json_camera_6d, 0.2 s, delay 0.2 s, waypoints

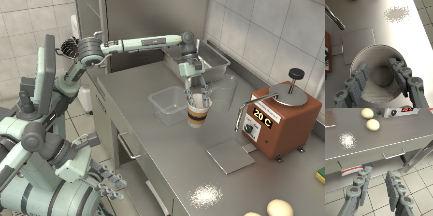R -113 204 809, 69 58 43, -4 63 -78, 28. L 138 -15 1196, 21 97 15, -89 25 -38, 48. Camera 918, 3 -78 -62
{"right": {"position": [-0.113, 0.204, 0.809], "rotation": [0.722, -0.518, -0.458, -0.041, 0.630, -0.776], "gripper": 0.028}, "left": {"position": [0.138, -0.015, 1.196], "rotation": [0.404, 0.049, -0.913, -0.890, 0.252, -0.380], "gripper": 0.048}}

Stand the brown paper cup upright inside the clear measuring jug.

{"right": {"position": [-0.113, 0.204, 0.809], "rotation": [0.719, -0.523, -0.458, -0.041, 0.626, -0.779], "gripper": 0.028}, "left": {"position": [0.179, -0.090, 1.213], "rotation": [0.618, 0.003, -0.786, -0.719, 0.407, -0.564], "gripper": 0.049}}
